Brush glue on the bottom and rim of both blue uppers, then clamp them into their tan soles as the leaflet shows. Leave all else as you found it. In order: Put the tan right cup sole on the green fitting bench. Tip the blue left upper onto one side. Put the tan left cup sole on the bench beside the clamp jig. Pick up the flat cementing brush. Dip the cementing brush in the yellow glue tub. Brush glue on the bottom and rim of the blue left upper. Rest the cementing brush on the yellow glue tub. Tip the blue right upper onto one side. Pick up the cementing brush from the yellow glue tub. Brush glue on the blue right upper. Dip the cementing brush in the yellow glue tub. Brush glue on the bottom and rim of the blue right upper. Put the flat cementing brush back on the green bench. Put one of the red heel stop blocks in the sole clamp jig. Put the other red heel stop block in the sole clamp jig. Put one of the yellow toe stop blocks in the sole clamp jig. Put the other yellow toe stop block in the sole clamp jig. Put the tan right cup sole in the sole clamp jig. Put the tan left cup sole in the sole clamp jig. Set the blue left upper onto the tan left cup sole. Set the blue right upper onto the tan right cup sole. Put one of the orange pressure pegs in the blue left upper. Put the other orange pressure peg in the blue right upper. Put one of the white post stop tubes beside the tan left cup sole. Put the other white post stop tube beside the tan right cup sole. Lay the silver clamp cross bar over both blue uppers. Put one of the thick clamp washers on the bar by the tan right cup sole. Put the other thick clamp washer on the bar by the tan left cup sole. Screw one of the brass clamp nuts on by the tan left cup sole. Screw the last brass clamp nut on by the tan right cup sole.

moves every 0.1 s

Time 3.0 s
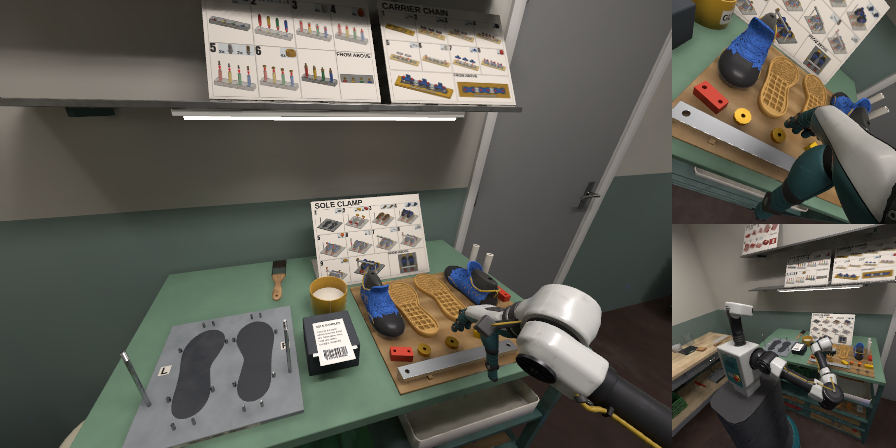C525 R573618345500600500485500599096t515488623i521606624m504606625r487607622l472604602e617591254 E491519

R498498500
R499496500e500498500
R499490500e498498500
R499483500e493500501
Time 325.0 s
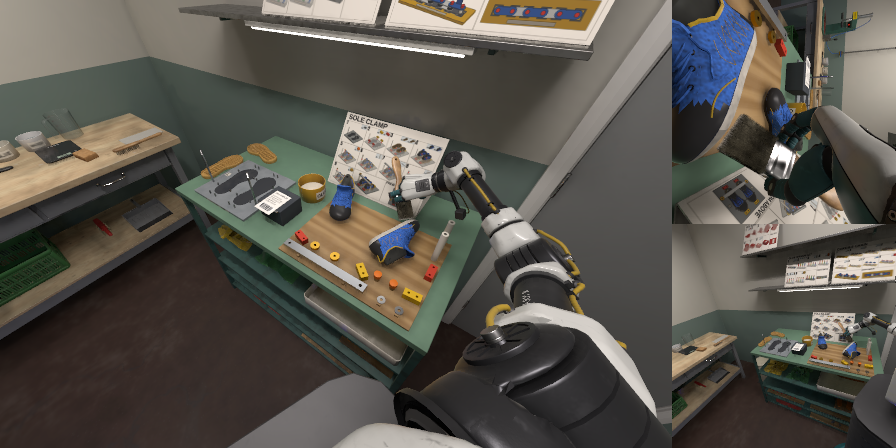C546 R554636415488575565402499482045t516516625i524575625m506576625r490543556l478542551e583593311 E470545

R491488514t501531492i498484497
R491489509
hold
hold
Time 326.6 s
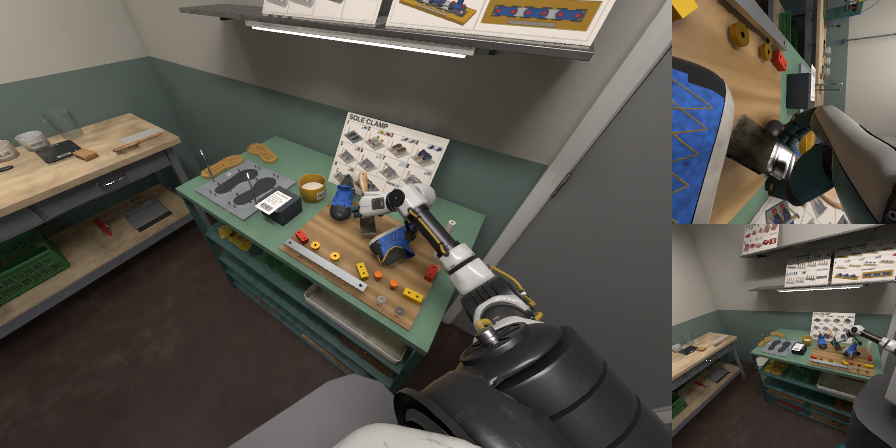C546 R524647407494575565400499492045t515516624i524575625m506576625r490543556l478542551e572612303 E470545

hold
hold
R502499493
R505501488
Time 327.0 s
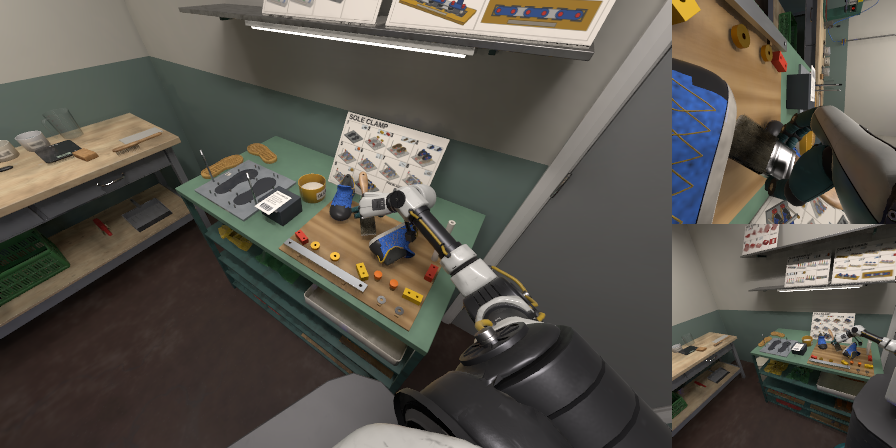C546 R524647405494575565400499492045t515516624i524575625m506576625r490543556l478542551e573612302 E470545

R506502485
R503501486
R496501487t503531492
R489500489
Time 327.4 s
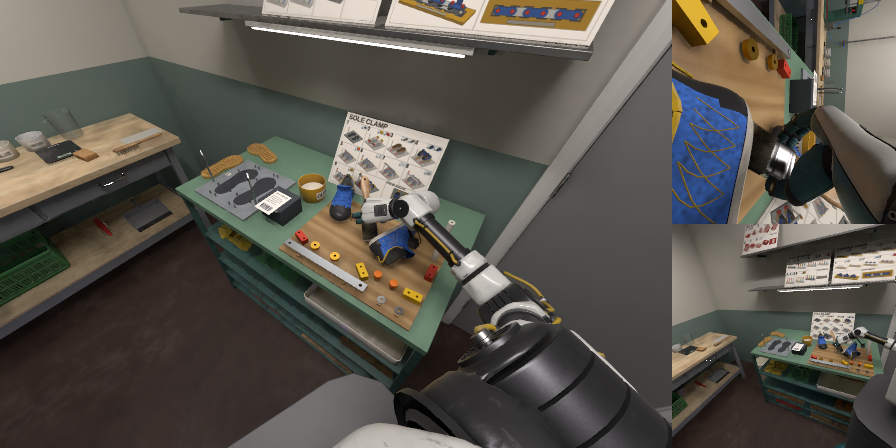C546 R524648401494575566400499492045t514516624i524575625m506576625r490543556l478542551e578611299 E470545

R486499489
R487496489
R490494489
R491493490
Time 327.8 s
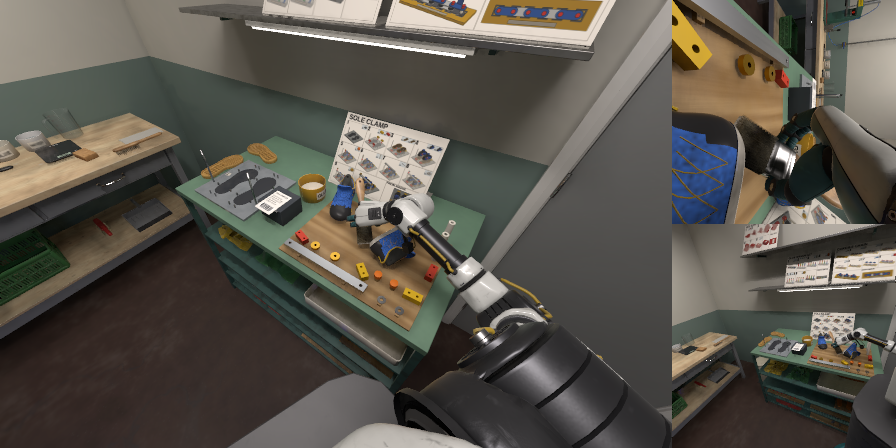C546 R520647396494575566400499492045t515516624i524575625m506576625r490543556l478542551e578613296 E470545

R490492495
R491492502
R501497514
R514504523
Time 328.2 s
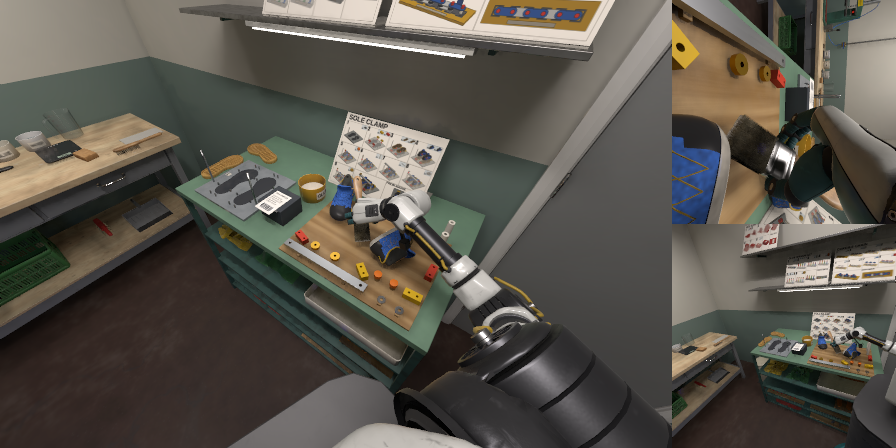C546 R519646400494575565400499492045t515516624i524575625m506576625r490543556l478542551e575614298 E470545

R520506519
R520504509
R514500496
R507498488
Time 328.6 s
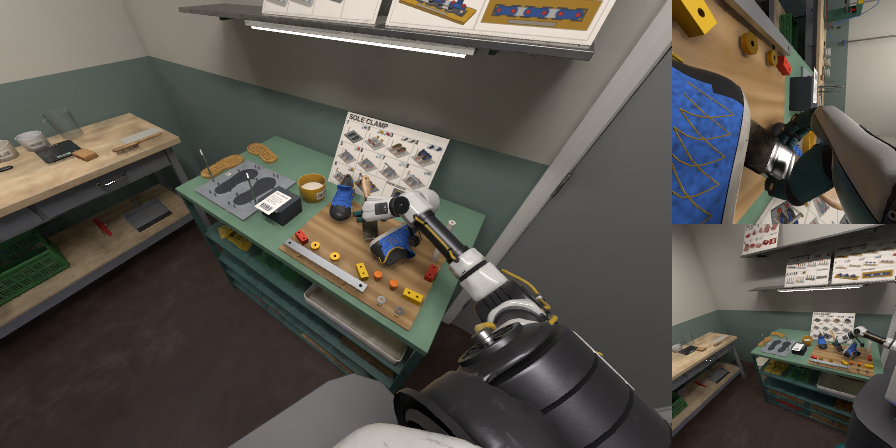C546 R526648402494575565400499492045t515516624i524575625m506576625r490543556l478542551e577611300 E470545

R497498486
R489499488
R486499489
R487498489
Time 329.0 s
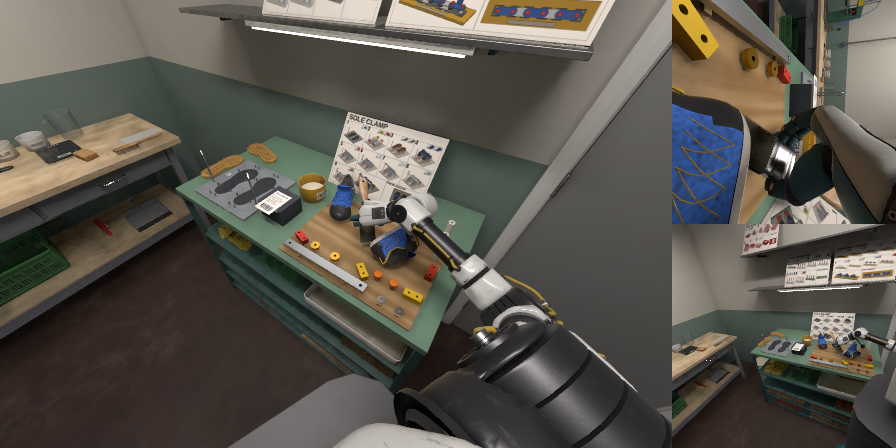C546 R523648398494575566400499492045t515516624i524575625m506576625r490543556l478542551e579612297 E470545

R489496489
R491493490
R491490493
R490487497
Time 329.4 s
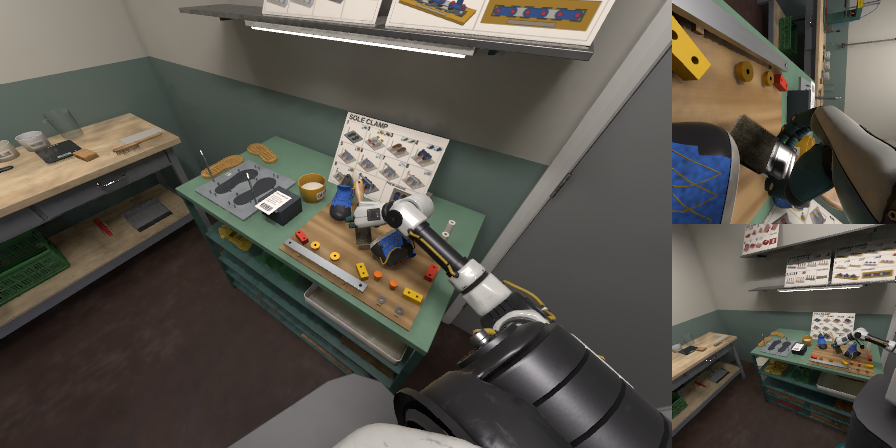C546 R519646395494575566400499492045t515516624i524575625m506576625r490543556l478542551e579613295 E470545

R489484505
R488485512
R492490510
hold
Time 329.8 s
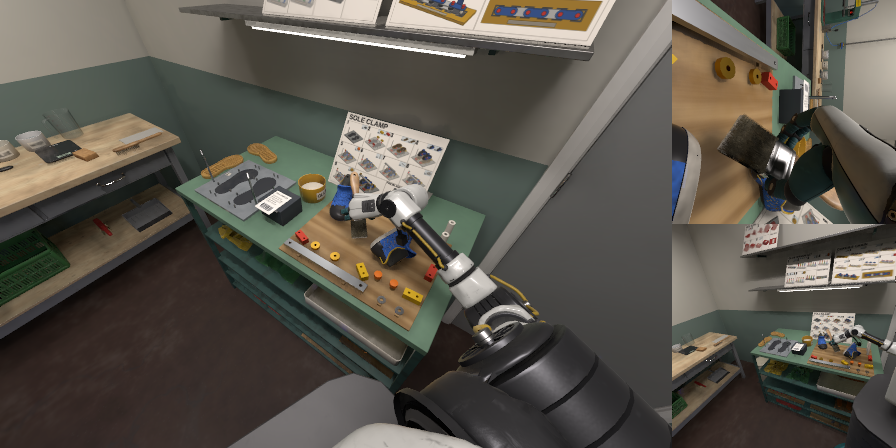C546 R515642398494575565400499492045t515516624i524575625m506576625r490543556l478542551e574614299 E470545

hold
hold
hold
R500498499500497499500
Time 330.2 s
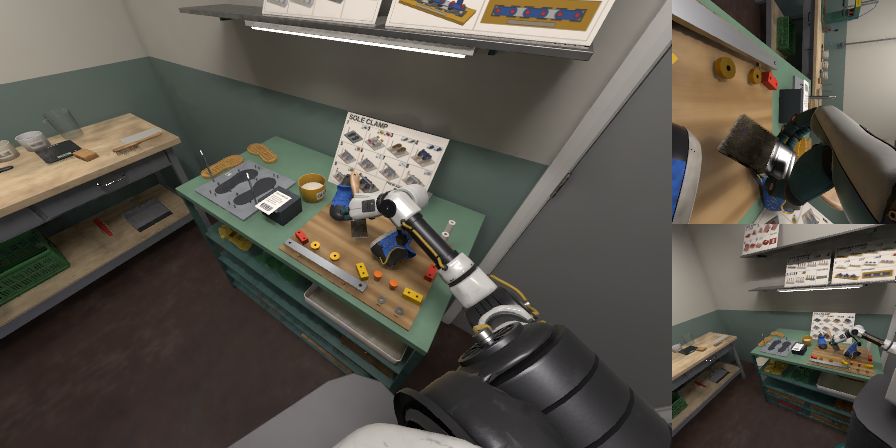C546 R515642398494575565400499492045t515516624i524575625m506576625r490543556l478542551e573614299 E470545

R502497500500493499500
R504497501500490500500
R505497501500488500500
R505497501500490500500
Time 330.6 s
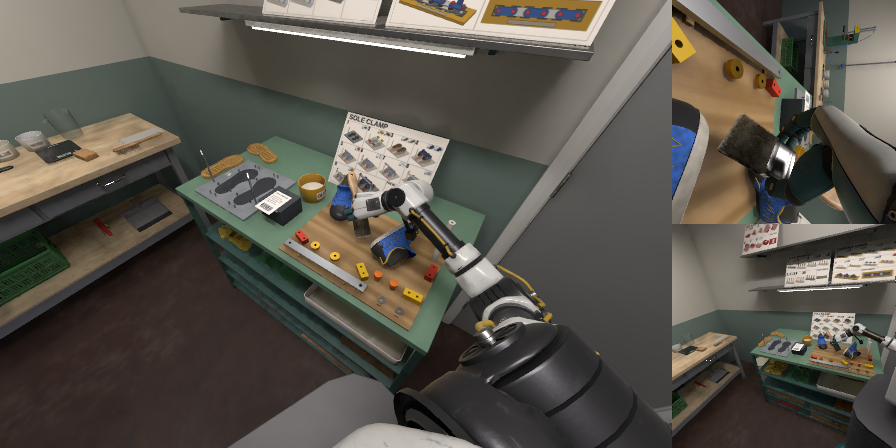C546 R517641399485576564403500477045t515516624i524575625m506576625r490543556l478542551e575611302 E470545

R503497500500492500500
R501497499
R500497499
hold
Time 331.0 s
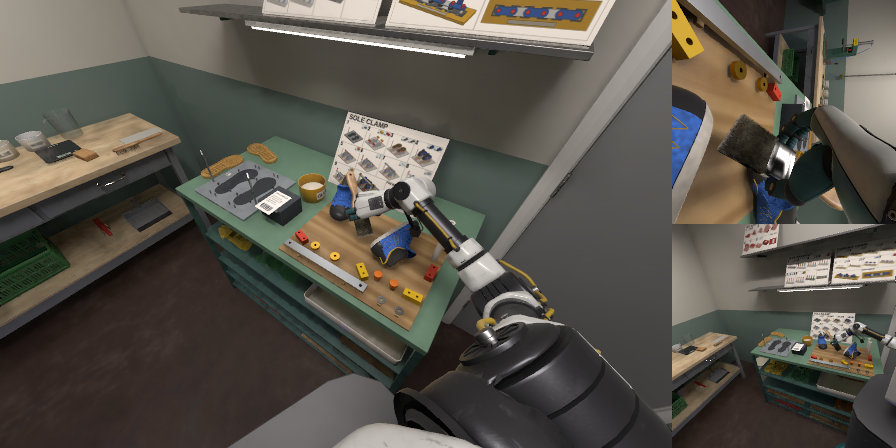C546 R518641399482576563404500472045t515516624i524575625m506576625r490543556l478542551e576609303 E470545

hold
R503500494
R506501489
R508501486
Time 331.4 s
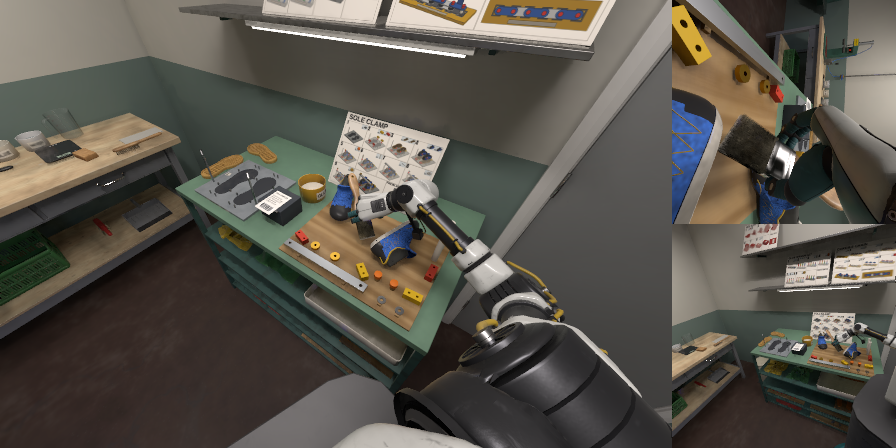C546 R520642396482576563404500472045t515516624i524575625m506576625r490543556l478542551e579608302 E470545

R508501486
R507500486
R505499486501499500500
R502497488
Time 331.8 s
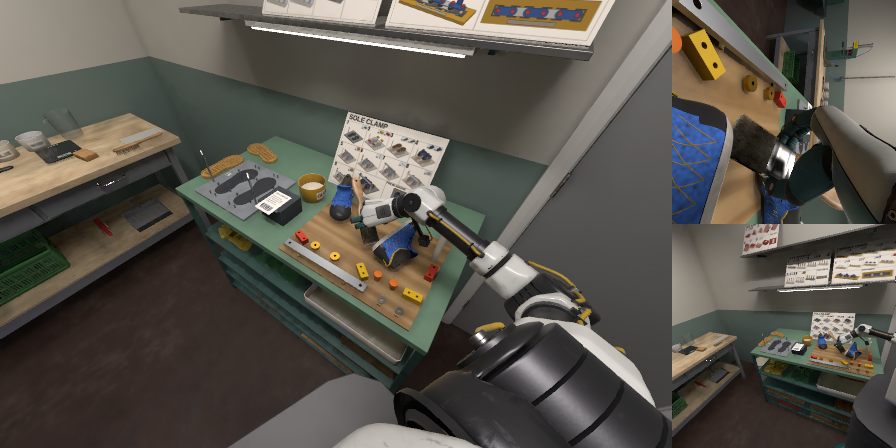C546 R522642391481575563404500472045t515516624i524575625m506576625r490543556l478542551e587603298 E470545

R499494493
R492489502
R488487508
R490490508
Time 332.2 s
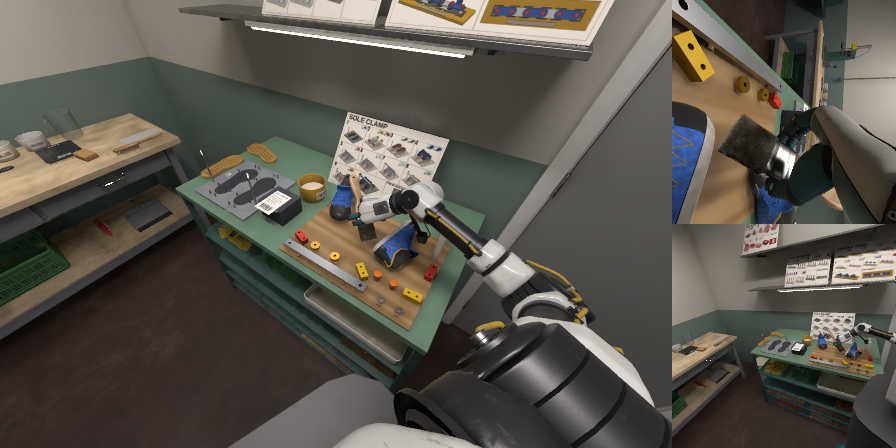C546 R519639393481575563404500471045t515516624i524575625m506576625r490543556l478542551e586603299 E470545

hold
hold
hold
hold
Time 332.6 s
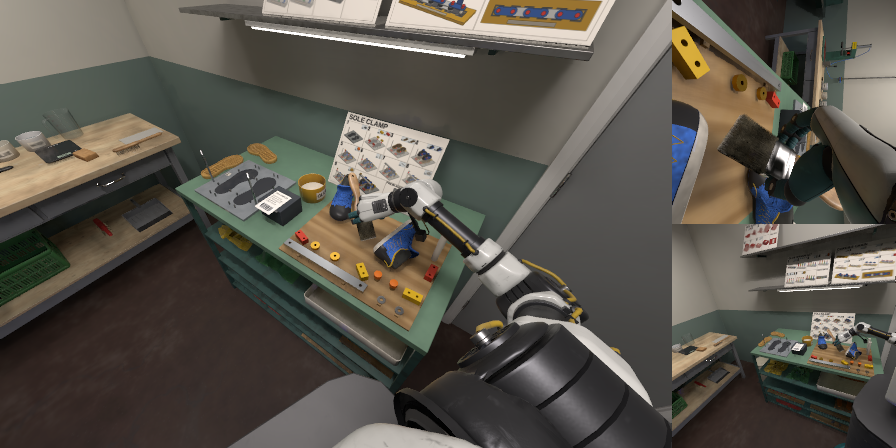C546 R519638393481575563404500472045t515516624i524575625m506576625r490543556l478542551e585604300 E470545

hold
hold
R498499499
hold
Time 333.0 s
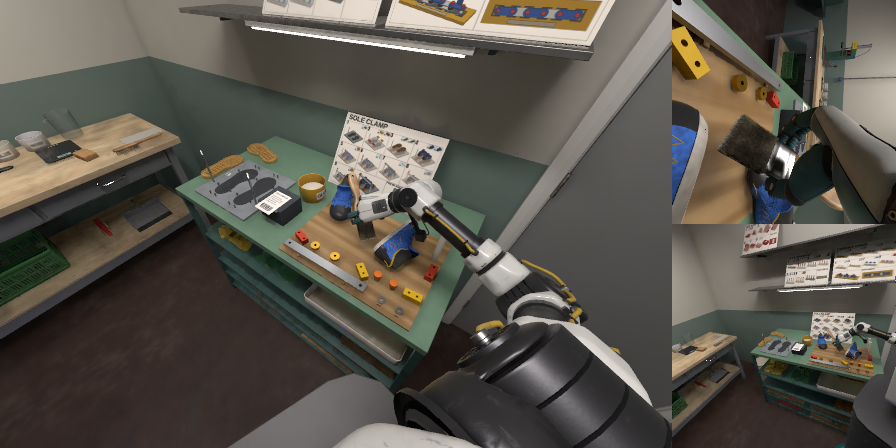C546 R519638393481575563404500472045t515516624i524575625m506576625r490543556l478542551e585604300 E470545

hold
hold
R499501500496504501500
R498504501491509501500
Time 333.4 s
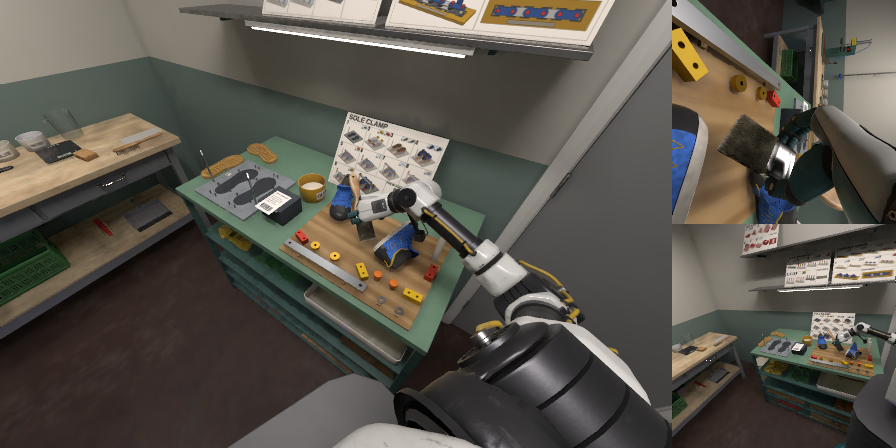C546 R519639393483578561403498475045t515516624i524575625m506576625r490543556l478542551e584605300 E470545

R497507503486514502500
R497510504482519502500
R496515505477524502500
R496517506474526501500
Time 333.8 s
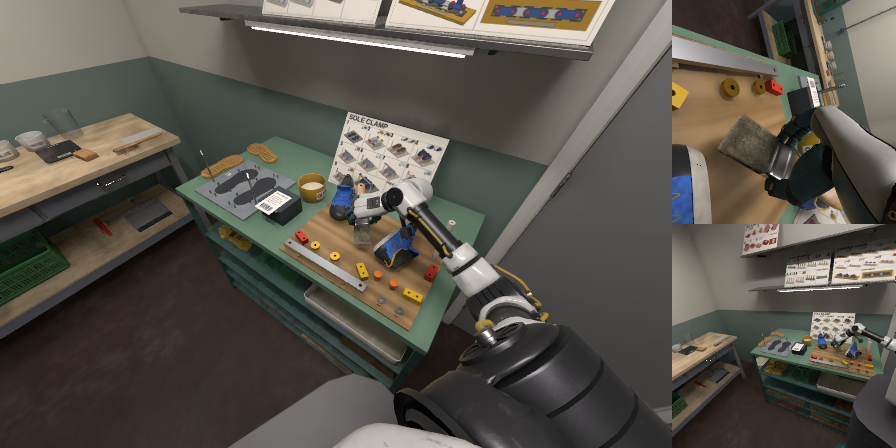C546 R518646395495592539400492506045t515516624i524575625m506576625r490543556l478542551e574611302 E470545

R495517507474526501500
R496516506477525501500
R497517504482520500500
R498518503487514500500
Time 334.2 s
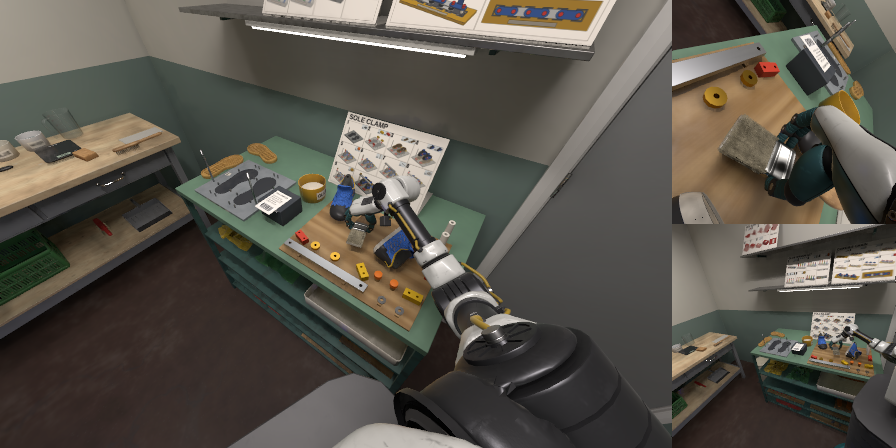C546 R518654396502600509408498538045t515516624i524575625m506576625r490543556l478542551e560615307 E470545

R499520501493508500500
R500520499
R500513498
hold
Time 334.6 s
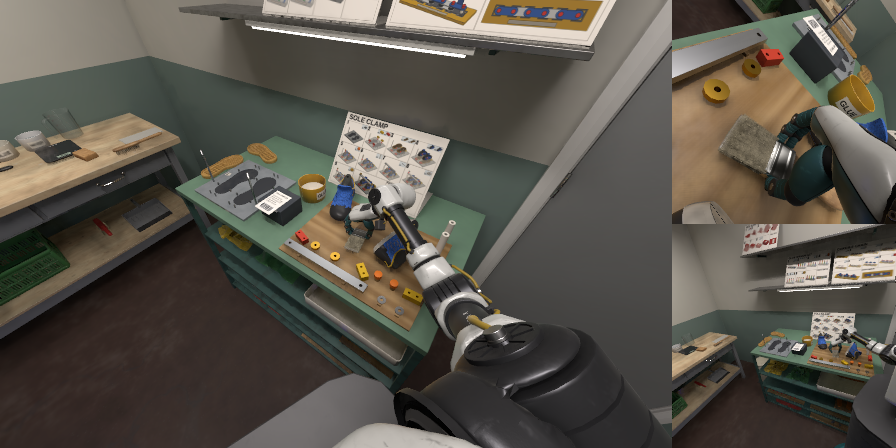C546 R518661396502600505410500543045t515516624i524575625m506576625r490543556l478542551e555617308 E470545

hold
hold
hold
hold
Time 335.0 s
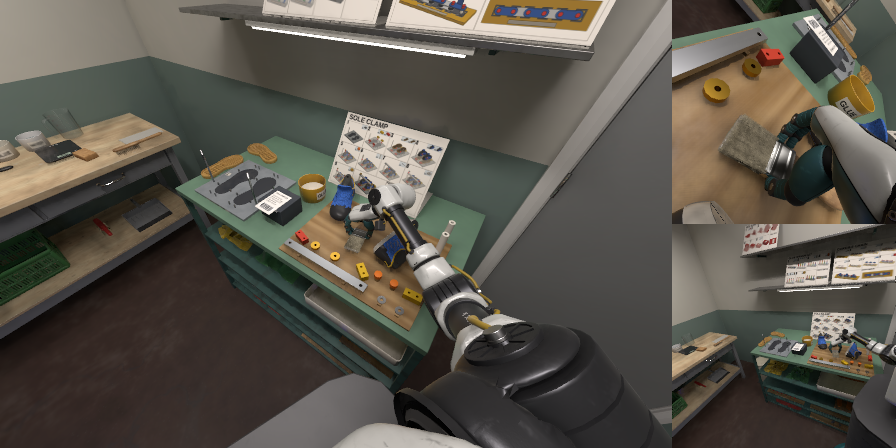C546 R518661396502600505410500543045t515516624i524575625m506576625r490543556l478542551e555617308 E470545

R499500499
R499501499
R499502499
R500502498
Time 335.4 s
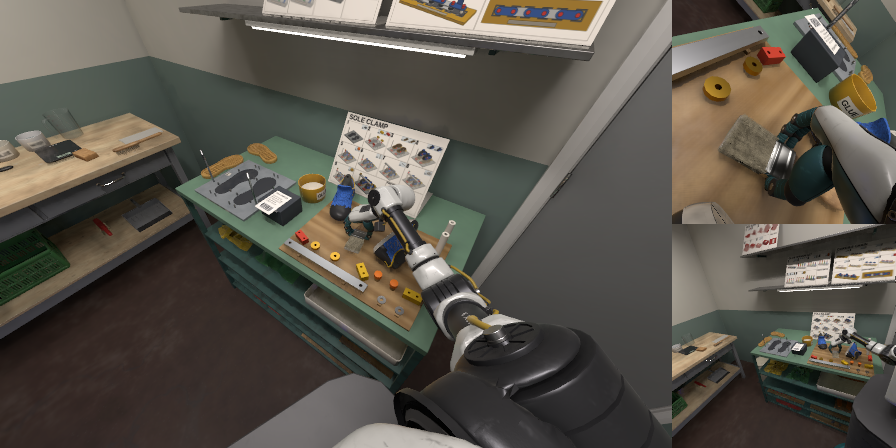C546 R518663396502600505410500543045t515516624i524575625m506576625r490543556l478542551e555617308 E470545

R500502498
R500502498
hold
R500498499
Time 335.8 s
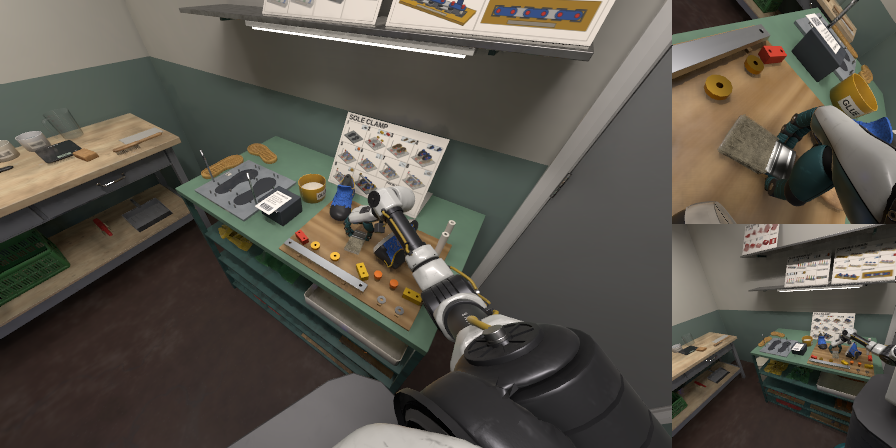C546 R518663396502600505410500543045t515516624i524575625m506576625r490543556l478542551e555617308 E470545

hold
hold
hold
hold
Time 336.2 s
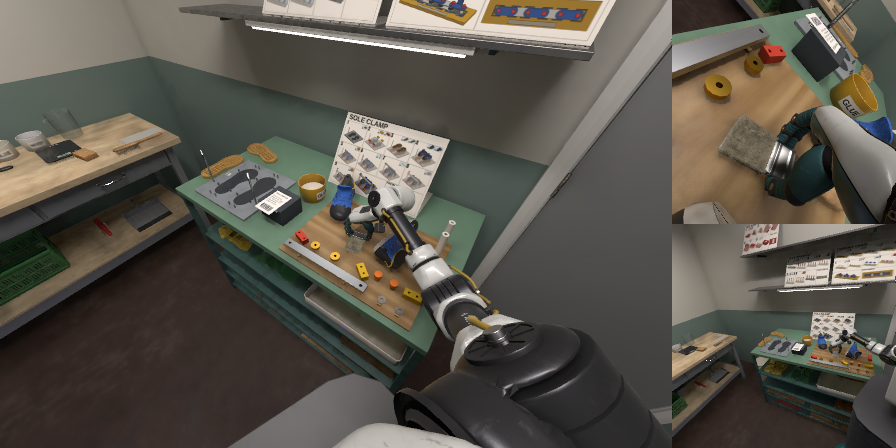C546 R518663396502600505410500543045t515516624i524575625m506576625r490543556l478542551e555617308 E470545

hold
Rt503527494i499486497m499488497
Rt501511499i500494499m500495499
R499498498t500499500i500501500m500501500
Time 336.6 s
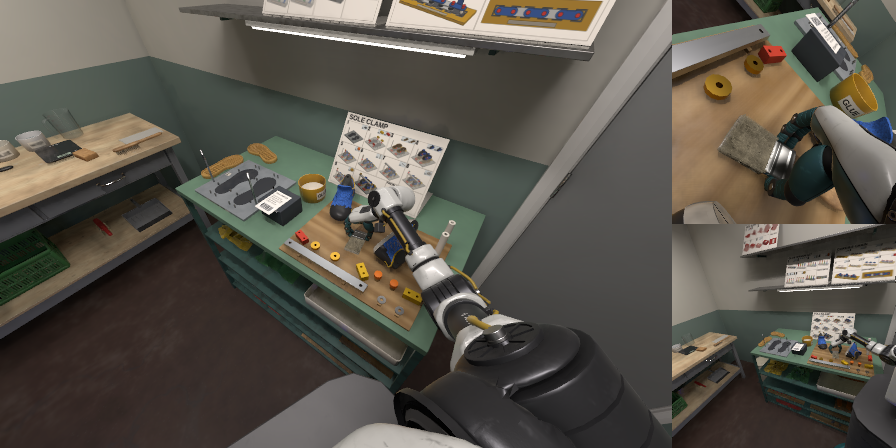C546 R518663396502600505410500543046t515515625i524576625m506576625r490543556l478542551e555617308 E470545

Rt500497500i500503500m500503500
Rt500496500i500505500m500505500
Rt500491500i500510500m500510500r500498504l500499503
Rt500494500i500507500m500507500r500499503
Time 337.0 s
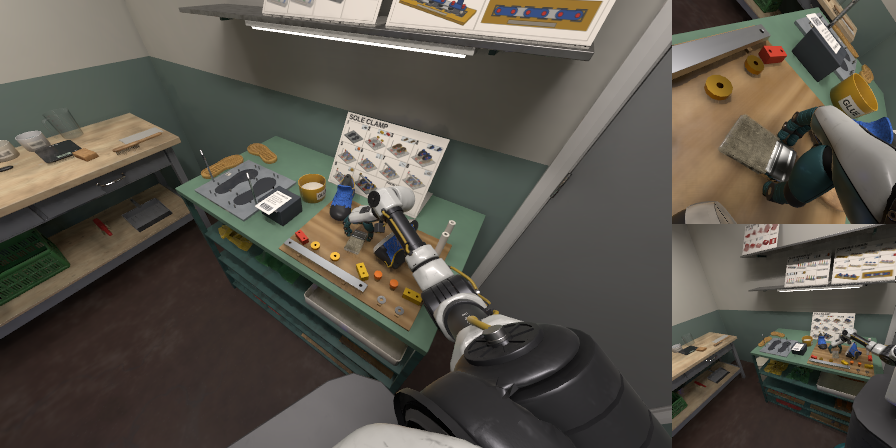C546 R518663396502600505410500543061t515508625i524584625m506584625r490542558l478541552e555617308 E470545

Rt500497500r500498507l501498506
Rt500501500r500500504l501499503
Rr500500504l500500502
R500497499r500500502l500500502
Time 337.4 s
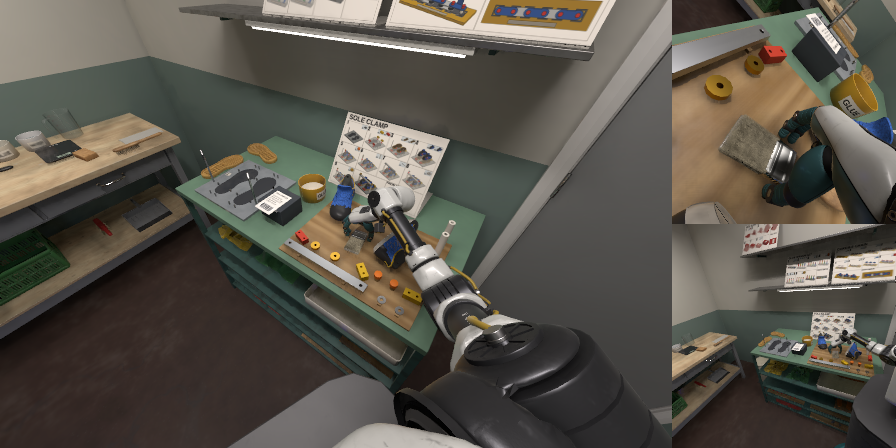C546 R518663396502600505410500543063t515508625i524586625m506586625r490541563l478540556e555617308 E470545

R500497499497500501500r500500502
R501497500495500502500
R501498500496500502500r500499501l500500502
R501498499498500501500r500499501
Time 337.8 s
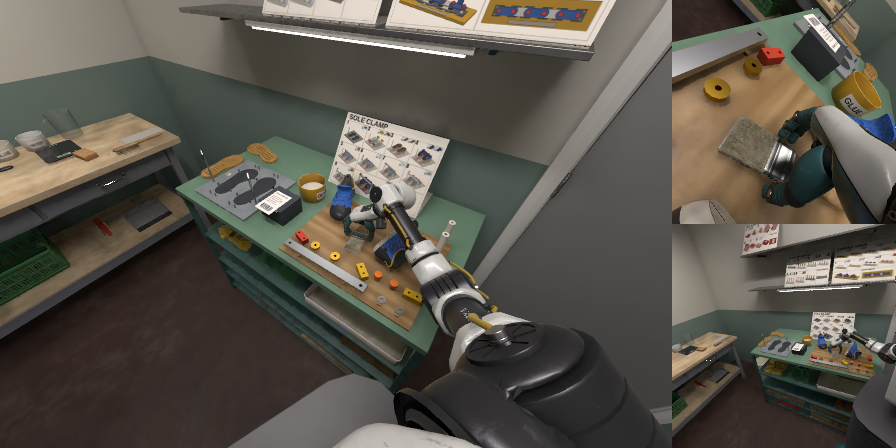C546 R518663396500600500410500543063t515508625i524586625m506586625r490541565l478539559e554616310 E470545

R500498498
Rr500500501l501500501
Rr500500501
R500499499
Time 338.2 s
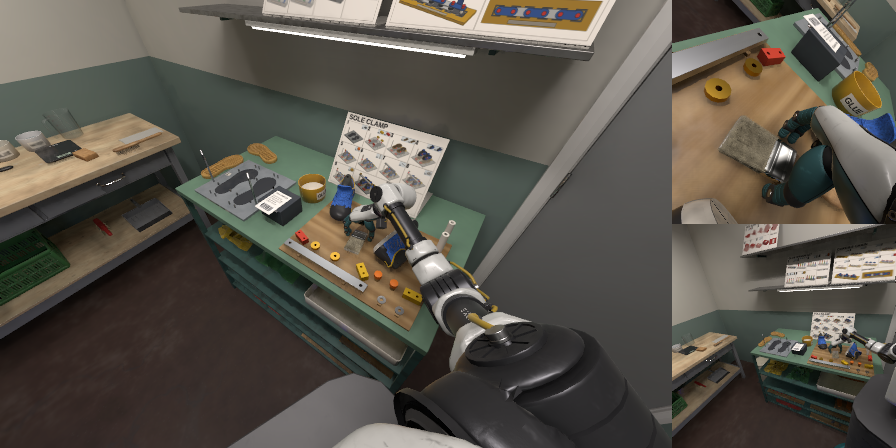C546 R518663396500600500410500543063t515508625i524586625m506586625r490540566l479539560e554615310 E470545

R500501499
R499502499
R499502498
R500502498
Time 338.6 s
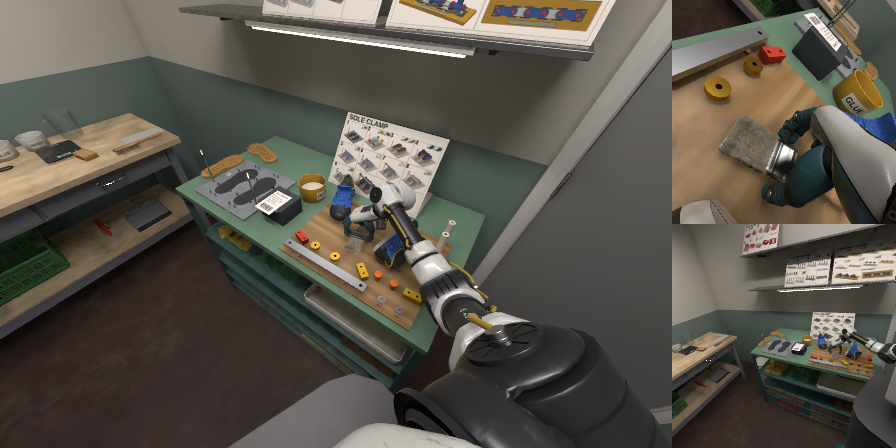C546 R518664396500600500410500543063t515508625i524586625m506585625r490540566l479539560e554616310 E470545

R500498499
hold
hold
hold
